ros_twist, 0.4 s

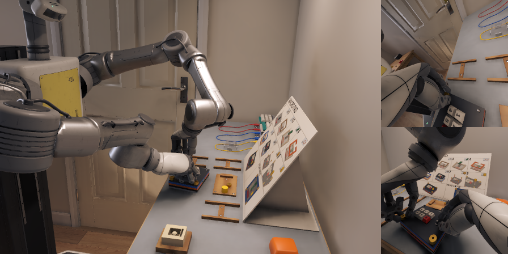R 552 -65 45, 15 57 -80, 97 7 24, 5, tips 17 40 134, 26 61 135, 7 62 135, -11 44 71. L 528 52 45, 0 -1 -100, 64 -77 1, 6, tips 17 -38 134, 26 -59 135, 7 -62 135, -11 -44 69. Base. Camera 708 -916 481, -16 94 -30, 98 18 2

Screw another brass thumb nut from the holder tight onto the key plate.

right_twist: {linear: {x: 0.000, y: -0.001, z: 0.000}, angular: {x: 0.00, y: 0.00, z: 0.00}}
right_gripper: {position: 0.028}
right_thumb: {thumb_x: 0.000, thumb_y: 0.000, thumb_z: 0.000}
right_index: {index_x: 0.000, index_y: 0.000, index_z: 0.000}
right_middle: {middle_x: 0.000, middle_y: 0.000, middle_z: 0.000}
right_ring: {ring_x: 0.000, ring_y: 0.000, ring_z: 0.000}
left_twist: {linear: {x: -0.003, y: -0.004, z: -0.001}, angular: {x: -0.01, y: 0.01, z: -2.07}}
left_gripper: {position: 0.000}
left_thumb: {thumb_x: 0.000, thumb_y: -0.005, thumb_z: -0.003}
left_index: {index_x: -0.001, index_y: 0.003, index_z: -0.002}
left_middle: {middle_x: 0.000, middle_y: 0.003, middle_z: -0.001}
left_ring: {ring_x: 0.000, ring_y: 0.000, ring_z: -0.007}
cmd_vel: {linear: {x: 0.000, y: 0.000}, angular: {z: 0.000}}
